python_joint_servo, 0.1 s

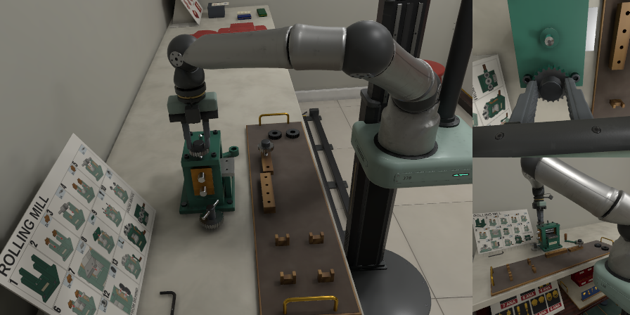R joints 36 57 -78 86 56 82 61, 149 -555 212, 0 0 -100, -5 100 0, 33. Torso joints 513. Base. Camera 973 -439 718, -83 -3 -56, 1 100 -7
arm.servo_j([0.626, 0.995, -1.365, 1.507, 0.978, 1.435, 1.063])
arm.gripper.move(0.033)
torso.move(0.513)
base.move(0.000, 0.000, 0.000)

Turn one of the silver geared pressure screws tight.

arm.servo_j([0.646, 0.932, -1.281, 1.508, 0.900, 1.379, 0.633])
